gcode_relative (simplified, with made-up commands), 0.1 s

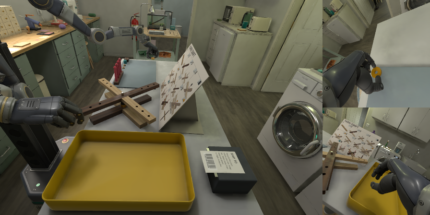R 386 -353 953, 39 34 -86, 88 13 45, 12, tips 15 33 124, 24 60 126, 6 60 125, -10 40 66, -21 39 60. L 603 554 839, 4 -8 -100, -86 -50 0, 16, tips 18 -24 107, 17 -66 108, 6 -45 64, -10 -42 57, -22 -42 52. Base. Camera 615 -716 1276, 6 81 -58, 100 -2 6

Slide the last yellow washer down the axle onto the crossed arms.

T1 G91 G1 X0.0 Y0.0 Z0.0 A0.0 B0.0 C0.0 S12.4
T2 G91 G1 X-2.0 Y-7.2 Z1.3 A0.0 B0.0 C0.0 S0.7
